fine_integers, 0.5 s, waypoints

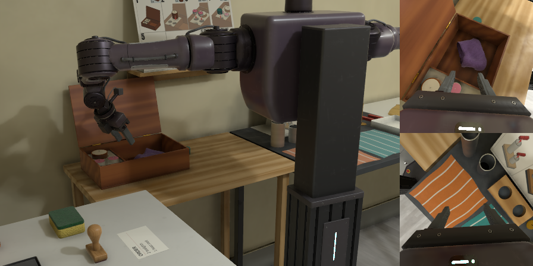R 410 -420 964, 9 19 -98, 90 -43 0, 81. L 475 395 928, 27 -47 -84, -87 -50 0, 53. Camera -1015 701 1426, 89 -35 -30, -37 -93 -1
40993,-41976,96371,-25547,-16033,-2721,8083,47549,39494,92844,23951,-13826,7028,5266

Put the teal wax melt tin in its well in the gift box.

41028,-42018,96343,-25537,-16025,-2727,8083,49469,23821,92813,25309,-13145,6020,5668
